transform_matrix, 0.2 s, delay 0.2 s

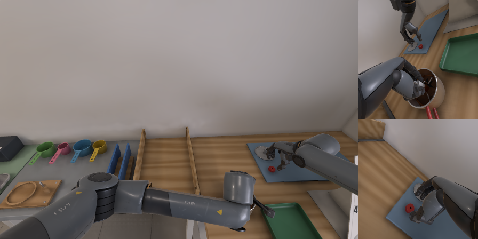R 656 -360 75, 1 1 -100, 97 23 1, 46, tips 17 15 123, 26 77 124, 6 78 125, -13 41 66. L 487 -186 67, 3 -1 -100, -87 49 -3, 13, tips 17 -30 123, 25 -59 125, 6 -59 125, -13 -40 66. Base. Camera 138 9 648, 81 8 -59, 10 -99 0
right matrix: -0.232 0.973 0.007 0.656 0.973 0.232 0.008 -0.360 0.006 0.009 -1.000 0.075; gripper: 0.046; thumb: 0.017 0.015 0.123; index: 0.026 0.077 0.124; middle: 0.006 0.078 0.125; ring: -0.013 0.041 0.066
left matrix: -0.489 -0.872 0.028 0.487 -0.872 0.489 -0.013 -0.186 -0.002 -0.030 -1.000 0.067; gripper: 0.013; thumb: 0.017 -0.030 0.123; index: 0.025 -0.059 0.125; middle: 0.006 -0.059 0.125; ring: -0.013 -0.040 0.066
base: 0.000 0.000 0.000

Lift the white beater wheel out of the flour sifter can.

right matrix: -0.231 0.973 0.007 0.656 0.973 0.231 0.008 -0.360 0.006 0.008 -1.000 0.075; ring: -0.013 0.041 0.067
left matrix: -0.489 -0.872 0.027 0.487 -0.872 0.489 -0.013 -0.186 -0.002 -0.030 -1.000 0.075; gripper: 0.000; thumb: 0.018 -0.040 0.121; index: 0.024 -0.052 0.122; middle: 0.006 -0.053 0.122; ring: -0.013 -0.040 0.063
